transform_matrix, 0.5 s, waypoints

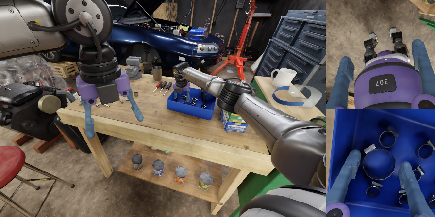R 685 -476 34, 17 -22 -96, -78 -62 1, 67. L 374 -50 270, 0 0 -100, 0 -100 0, 100. Camera 117 -41 491, 70 -37 -61, -47 -88 0
right matrix: 0.602 -0.781 0.168 0.685 -0.750 -0.625 -0.219 -0.476 0.276 0.006 -0.961 0.034; gripper: 0.067
left matrix: 1.000 0.001 0.000 0.374 0.001 -1.000 0.000 -0.050 0.000 0.000 -1.000 0.270; gripper: 0.100

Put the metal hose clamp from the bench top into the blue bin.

right matrix: 0.602 -0.781 0.168 0.685 -0.750 -0.625 -0.218 -0.476 0.275 0.005 -0.961 0.118
left matrix: 1.000 0.001 0.000 0.373 0.001 -1.000 0.000 -0.050 0.000 0.000 -1.000 0.270
